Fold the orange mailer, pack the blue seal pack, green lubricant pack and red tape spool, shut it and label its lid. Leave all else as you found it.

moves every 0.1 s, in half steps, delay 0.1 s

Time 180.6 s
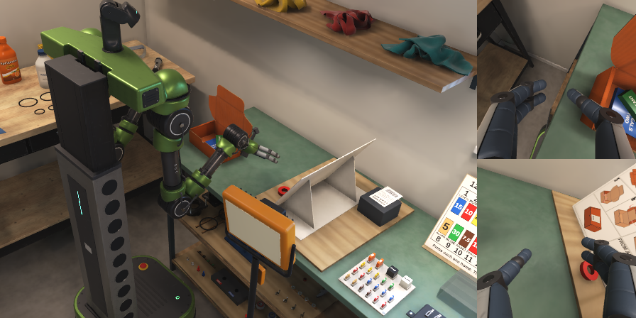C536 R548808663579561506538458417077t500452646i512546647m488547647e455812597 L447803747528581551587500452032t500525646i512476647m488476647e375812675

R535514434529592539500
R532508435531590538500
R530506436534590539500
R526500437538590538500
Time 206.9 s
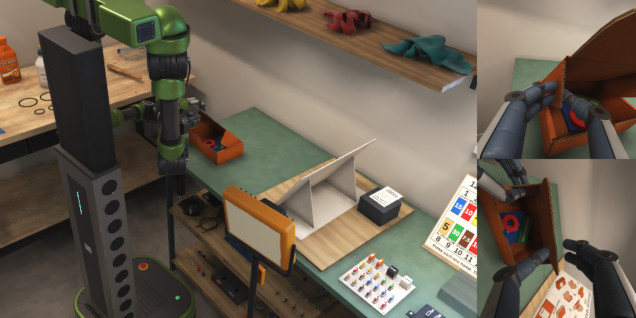C536 R471774698570547554537412529021t500480645i512518646m488519646e453762593 L466804731593521530533488406000t500509645i512493646m488491646e368761662

R537540522t500505498i500497499m500496499
R532536521t500502500i500498500m500498500
R521526512t500507498i500495499m500494499
Rt500514494i500489496m500489496
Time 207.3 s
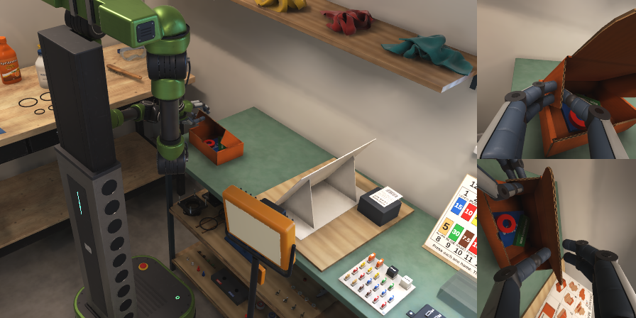C536 R476780701571546553536411528016t500483644i512517646m488517646e453762594 L466804731593521530533488406000t500509645i512493646m488491646e368761662

Rt500501500i500499500m500499500
Rt500497503i500500502m500500502
Rt500496504i500506502m500505502
Rt500500502i500504501m500503501
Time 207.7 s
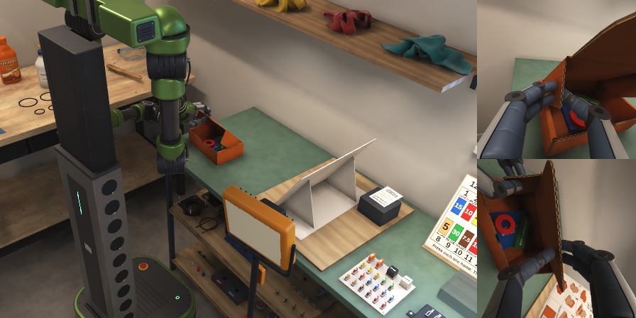C536 R477781702571546554536411528009t500487644i512514646m488513646e453762594 L466804731593521530533488406000t500509645i512493646m488491646e368761662

Rt500504500
Rt500504500
Rt500505500
Rt500504500
